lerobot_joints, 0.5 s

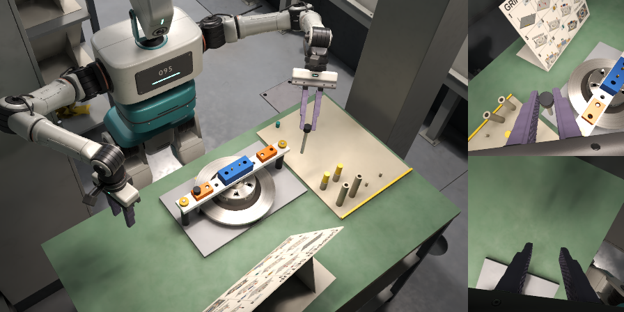R joints 134 49 -126 87 -63 91 103, 484 -331 214, 0 0 -100, -96 -28 0, 45. L joints 107 64 -79 97 -75 75 -5, 552 259 299, 49 -42 -76, -66 -75 -1, 23. Torso joints 373. Base. Camera 1218 -507 1414, -49 37 -79, 56 83 3
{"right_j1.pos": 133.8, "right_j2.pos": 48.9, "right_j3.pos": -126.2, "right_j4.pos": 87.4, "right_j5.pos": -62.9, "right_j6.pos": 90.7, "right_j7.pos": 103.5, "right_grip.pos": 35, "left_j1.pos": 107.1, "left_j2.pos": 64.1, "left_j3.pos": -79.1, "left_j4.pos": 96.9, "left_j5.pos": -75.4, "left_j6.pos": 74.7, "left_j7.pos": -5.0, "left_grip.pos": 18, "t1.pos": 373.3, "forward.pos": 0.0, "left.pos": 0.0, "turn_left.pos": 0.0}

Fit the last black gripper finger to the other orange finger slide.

{"right_j1.pos": 133.8, "right_j2.pos": 48.8, "right_j3.pos": -126.2, "right_j4.pos": 87.4, "right_j5.pos": -63.0, "right_j6.pos": 90.7, "right_j7.pos": 103.5, "right_grip.pos": 35, "left_j1.pos": 110.8, "left_j2.pos": 67.1, "left_j3.pos": -79.7, "left_j4.pos": 114.0, "left_j5.pos": -74.0, "left_j6.pos": 73.1, "left_j7.pos": 7.0, "left_grip.pos": 0, "t1.pos": 373.2, "forward.pos": 0.1, "left.pos": 0.0, "turn_left.pos": 0.0}
